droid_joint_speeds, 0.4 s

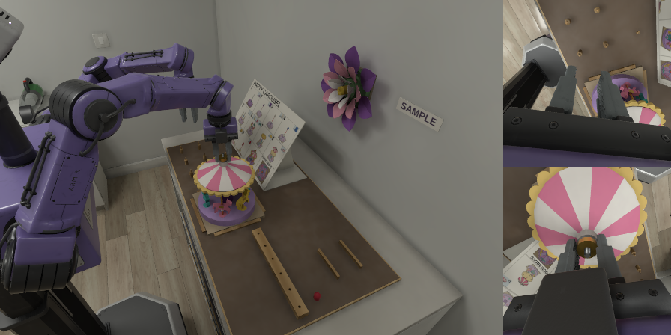R joints 151 -16 22 77 26 -83 159, 519 -13 230, 0 0 -100, -95 32 0, 27. L joints 117 51 83 98 -26 -127 -30, 492 229 253, 0 0 -100, 84 -55 0, 30. Torso joints 741. Camera 280 -686 755, 35 70 -63, 89 -45 -1

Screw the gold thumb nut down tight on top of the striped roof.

[-0.05, 0.14, 0.16, 0.01, -0.23, -0.01, -0.75, 0.56, 0.00, 0.00, 0.00, 0.00, 0.00, 0.00, 0.00, 0.68, 0.000]
